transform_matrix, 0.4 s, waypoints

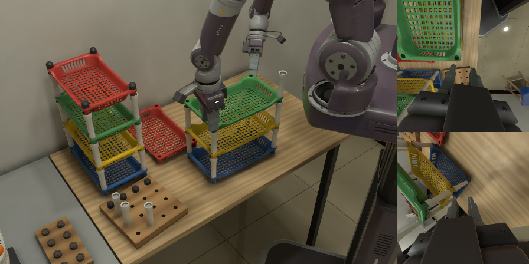R 363 -297 190, -10 61 -79, 14 -78 -61, 25. L 380 115 283, -1 -8 -100, -70 72 -5, 34. Base. Camera 67 1008 1037, 28 -71 -64, -94 -35 -2
right matrix: 0.985 0.143 -0.100 0.363 0.175 -0.776 0.606 -0.297 0.009 -0.614 -0.789 0.190; gripper: 0.025
left matrix: -0.717 -0.697 -0.014 0.380 -0.694 0.715 -0.085 0.115 0.069 -0.051 -0.996 0.283; gripper: 0.034
base: 0.000 0.000 0.000

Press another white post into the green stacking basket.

right matrix: 0.984 0.143 -0.101 0.363 0.175 -0.776 0.606 -0.296 0.009 -0.614 -0.789 0.190
left matrix: -0.544 -0.839 0.013 0.445 -0.839 0.544 -0.031 0.232 0.019 -0.028 -0.999 0.205
